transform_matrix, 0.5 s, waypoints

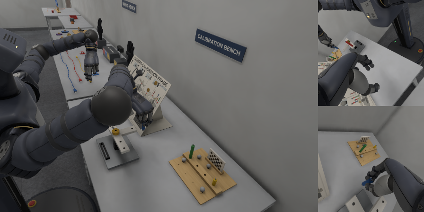R 489 -160 164, 1 0 -100, 50 -87 1, 5, tips 15 35 124, 24 55 126, 7 55 125, -10 43 56, -22 42 51. L 386 329 171, 0 0 -100, 35 94 0, 46, tips 15 -16 125, 24 -77 125, 6 -77 125, -10 -41 66, -21 -39 60. Base. Camera 191 -737 683, 44 70 -55, 87 -49 8
right matrix: 0.866 0.499 0.006 0.489 0.499 -0.866 -0.005 -0.160 0.003 0.007 -1.000 0.164; gripper: 0.005; thumb: 0.015 0.035 0.124; index: 0.024 0.055 0.126; middle: 0.007 0.055 0.125; ring: -0.010 0.043 0.056; little: -0.022 0.042 0.051
left matrix: -0.936 0.352 0.002 0.386 0.352 0.936 -0.005 0.329 -0.004 -0.004 -1.000 0.171; gripper: 0.046; thumb: 0.015 -0.016 0.125; index: 0.024 -0.077 0.125; middle: 0.006 -0.077 0.125; ring: -0.010 -0.041 0.066; little: -0.021 -0.039 0.060
base: 0.000 0.000 0.000

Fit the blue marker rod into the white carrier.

right matrix: 0.867 0.499 0.004 0.458 0.499 -0.867 0.000 -0.112 0.003 0.002 -1.000 0.158; gripper: 0.000; thumb: 0.017 0.048 0.120; index: 0.022 0.046 0.123; middle: 0.006 0.049 0.123
left matrix: -0.936 0.352 0.002 0.385 0.352 0.936 -0.005 0.328 -0.004 -0.004 -1.000 0.171; little: -0.021 -0.039 0.059
